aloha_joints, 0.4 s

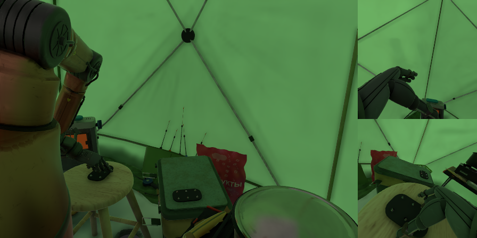R joints 30 93 13 77 75 -73 30, 404 -329 473, 30 -30 -91, -71 -70 0, 60, tips 13 -11 103, 13 87 105, 5 37 62, -8 33 55. L joints -10 35 -1 130 -14 -61 40, 527 -7 952, 46 -76 -45, -87 -30 -39, 81, tips 13 10 103, 18 -89 104, 3 -89 105, -11 -90 102. Torso joints 12. Camera -533 -167 1024, 82 -45 -36, -48 -88 0
[-0.181, 0.612, -0.020, 2.274, -0.248, -1.057, 0.690, 1.00, 0.013, 0.010, 0.103, 0.018, -0.089, 0.104, 0.003, -0.089, 0.105, -0.011, -0.090, 0.102, 0.526, 1.632, 0.231, 1.348, 1.317, -1.276, 0.528, 0.74, 0.013, -0.011, 0.103, 0.013, 0.087, 0.105, 0.005, 0.037, 0.062, -0.008, 0.033, 0.055, 0.012]

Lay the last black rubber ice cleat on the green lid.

[-0.182, 0.612, -0.020, 2.274, -0.247, -1.057, 0.690, 1.00, 0.013, 0.010, 0.103, 0.018, -0.089, 0.104, 0.003, -0.089, 0.105, -0.011, -0.090, 0.102, 0.531, 1.644, 0.224, 1.333, 1.308, -1.266, 0.524, 0.74, 0.013, -0.011, 0.103, 0.013, 0.089, 0.104, 0.005, 0.036, 0.062, -0.009, 0.033, 0.055, 0.012]
